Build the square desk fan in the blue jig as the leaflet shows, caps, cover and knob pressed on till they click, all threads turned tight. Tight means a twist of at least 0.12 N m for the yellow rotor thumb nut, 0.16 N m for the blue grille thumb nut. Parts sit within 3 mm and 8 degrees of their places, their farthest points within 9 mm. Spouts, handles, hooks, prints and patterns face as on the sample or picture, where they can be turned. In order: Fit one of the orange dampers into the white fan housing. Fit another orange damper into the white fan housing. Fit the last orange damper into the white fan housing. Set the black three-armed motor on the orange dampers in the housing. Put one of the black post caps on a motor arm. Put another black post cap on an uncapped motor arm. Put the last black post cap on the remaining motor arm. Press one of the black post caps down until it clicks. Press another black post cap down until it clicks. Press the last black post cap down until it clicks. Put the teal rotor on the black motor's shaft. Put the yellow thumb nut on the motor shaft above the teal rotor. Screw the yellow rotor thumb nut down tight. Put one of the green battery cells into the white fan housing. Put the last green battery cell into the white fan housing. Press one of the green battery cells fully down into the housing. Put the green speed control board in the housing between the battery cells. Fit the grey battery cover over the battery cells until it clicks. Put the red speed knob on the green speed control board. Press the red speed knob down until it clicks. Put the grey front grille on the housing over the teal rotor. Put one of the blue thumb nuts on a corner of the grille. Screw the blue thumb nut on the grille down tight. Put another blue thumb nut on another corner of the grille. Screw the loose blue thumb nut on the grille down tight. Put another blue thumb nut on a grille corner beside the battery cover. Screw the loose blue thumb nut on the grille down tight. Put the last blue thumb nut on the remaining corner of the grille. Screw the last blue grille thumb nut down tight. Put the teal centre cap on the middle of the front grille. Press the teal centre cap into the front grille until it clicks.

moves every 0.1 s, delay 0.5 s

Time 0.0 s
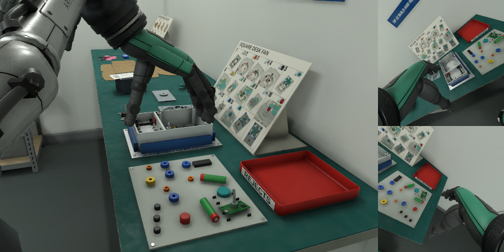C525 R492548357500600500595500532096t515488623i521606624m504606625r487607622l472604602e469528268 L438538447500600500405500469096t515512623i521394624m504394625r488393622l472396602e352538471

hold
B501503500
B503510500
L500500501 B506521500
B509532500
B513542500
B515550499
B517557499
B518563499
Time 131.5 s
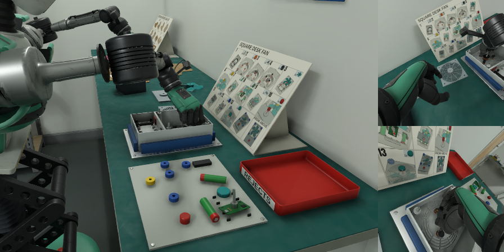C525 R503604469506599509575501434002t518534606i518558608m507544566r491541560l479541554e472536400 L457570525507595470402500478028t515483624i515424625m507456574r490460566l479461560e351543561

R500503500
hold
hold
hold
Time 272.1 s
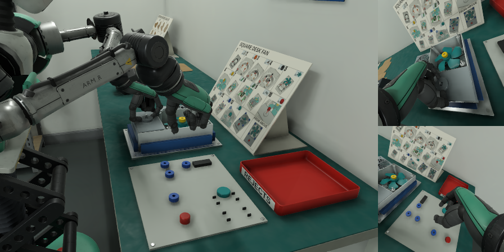C525 R498570396487595528591500541015t515526625i515568625m506544574r490540566l479539559e424547315 L469596460503600496425500434020t516480607i517434609m506456566r490458559l479459553e428535527

L500500500500501500500
L500500500500502500500
L500500500500502500500
L500500500500502500500
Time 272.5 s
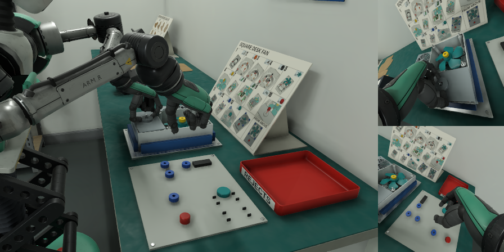C525 R498570396487595528591500541015t515526625i515568625m506544574r490540566l479539559e424547315 L469596460503600496427500431020t516480607i517434609m506456566r490458559l479459553e429535526

L500500500500502500500
L500500500500502500500
hold
hold
hold
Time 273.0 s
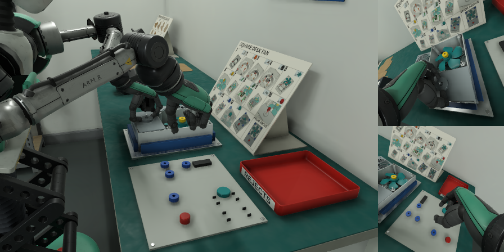C525 R498570396487595528591500541015t515526625i515568625m506544574r490540566l479539559e424547315 L469596460503600496426500433020t516480607i517434609m506456566r490458559l479459553e429535526

L500500500500502500500
L500500500500503500500
L500500500500504500500e498497502
L500500500500504500500e498497502
L500500500500503500500e498497503
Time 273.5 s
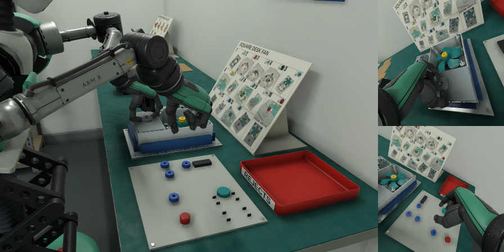C525 R498570396487595528591500541015t515526625i515568625m506544574r490540566l479539559e424547315 L469596460503600496424500435020t516480607i517434609m506456566r490458559l479459553e428535527

L500500500500502500500
hold
hold
hold
